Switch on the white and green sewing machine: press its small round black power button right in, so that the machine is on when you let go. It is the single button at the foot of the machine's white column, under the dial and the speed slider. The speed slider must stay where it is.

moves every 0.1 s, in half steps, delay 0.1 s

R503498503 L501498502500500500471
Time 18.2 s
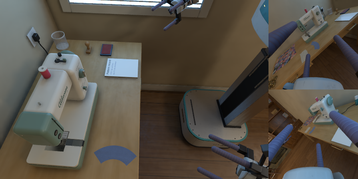C555 R538614439430507429429484568116e592512486 L560632285413507548548531582116e700578270

L492500512500502497500
L479506528502502493460
L459514545503504487460
L442520562502506483460
L432522572502508480460
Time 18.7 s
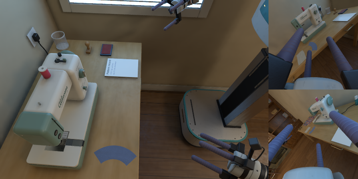C555 R538614439430507429429484568116e592512486 L553635292415512551552526581070e695577268

L429524575502506480460
L431524573500506479463
L431522571499504480500
L431524571496504483500
L430524569494502484500
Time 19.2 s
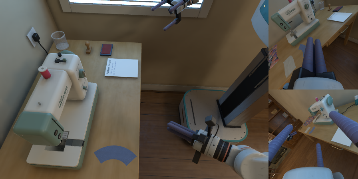C555 R538614439430507429429484568116e592512486 L534642312422527556561514578008e670574262

R501498502 L430526569493502482500
L430524569492500484500
L430524566490500485500
L430524566488500486500
L428524563487498487500
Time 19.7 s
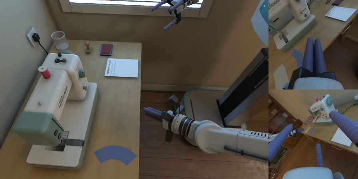C555 R538614439430507429429484568116e593512486 L514650331428542555564510576008e639569264

L428526563484496487500
L428526563484494487500
L426524562484492490500
L424524558484492493500
L422524557482490494500
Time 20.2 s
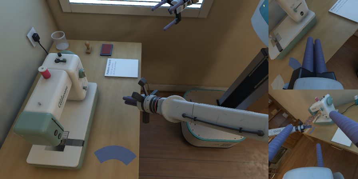C555 R538614439430507429429484568116e593512486 L493658348432557546563514577008e611568276

L423526554479488494500e403504584
L420524551481486495500e409502591
L418524548480482498500
L415526545479480500500
L419526537478480502500
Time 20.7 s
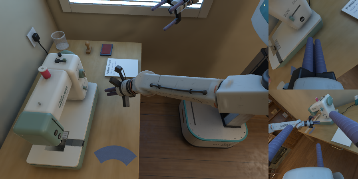C555 R538614439430507429429484568116e592512486 L470666363430567527554525580008e587569298

L427522525483478504500e450544596
L442516515487480506500e464542582
L460512505490484506500e474528569
L476504499493490504500e486516546
L492500496e494514521
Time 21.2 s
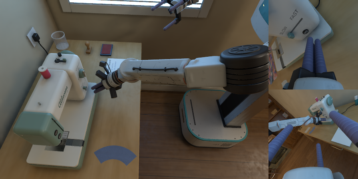C555 R538614439430507429429484568116e593511486 L454672369426567506540537584008e575577322

hold
hold
hold
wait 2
L504496499
hold
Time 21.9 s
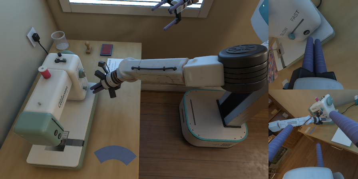C555 R538614439430507429429484568116e593512486 L453672369426567505539537584008e574578323

hold
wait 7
L503498500
L497500500
L493500501
L493500501
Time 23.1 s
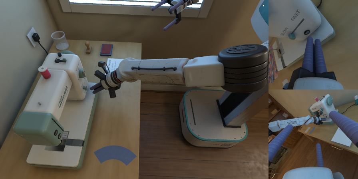C555 R538614439430507429429484568116e593512486 L453672368426567505539537584008e574578324

L493500501
L494500502
L493500501
L494500499
L493498501
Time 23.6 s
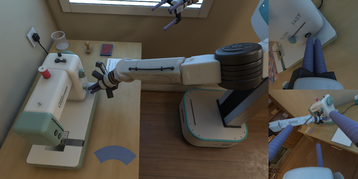C555 R538614439430507429429484568116e593512486 L450673369426567505539537584008e573579327

L494496502
L496496501
L496496501
L494496499
L503498500
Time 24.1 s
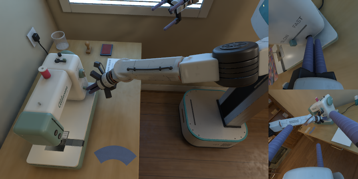C555 R538614439430507429429484568116e593512486 L448673369426567505539537584008e573580329

hold
L503498500
hold
hold
hold
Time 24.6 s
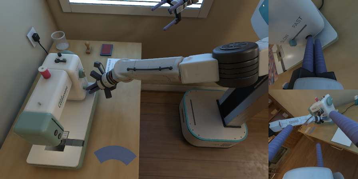C555 R538614439430507429429484568116e593512486 L448673369426567505539537584008e573580329

hold
hold
L522494498
L544490497
L564482496
L574476495500500500530
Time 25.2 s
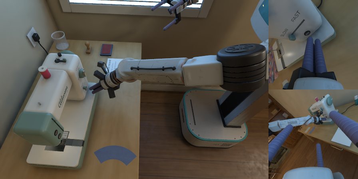C555 R538614439430507429428484568116e593512486 L454672368426567505539538584009e574578324

L579466494
L583458496500500500540
L577452496500500500540
L566452497500500497540
L548458499500500497540
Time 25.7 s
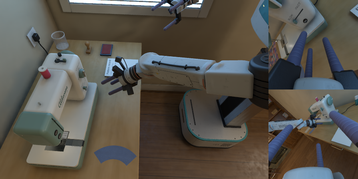C555 R538614439430507429428484568116e593512486 L474661367425566505539538584059e582568306

L534468497499500498540
L520482499500500500522
L508492501500500500500
hold
hold
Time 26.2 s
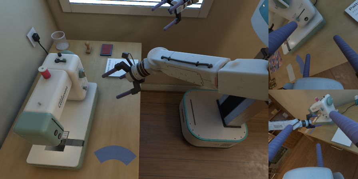C555 R538614439430507429428484568116e593512486 L480655366425566505539537584116e586563300

hold
hold
hold
L503496503
hold
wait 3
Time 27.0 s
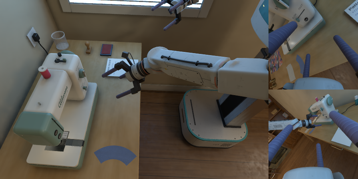C555 R538614439430507429429484568116e593512486 L480655366425566505539537584116e586562300

hold
hold
hold
hold
hold
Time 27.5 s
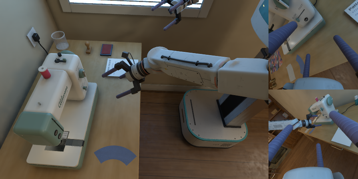C555 R538614439430507429429484568116e593512486 L480655367425566505539537584116e586562300

done
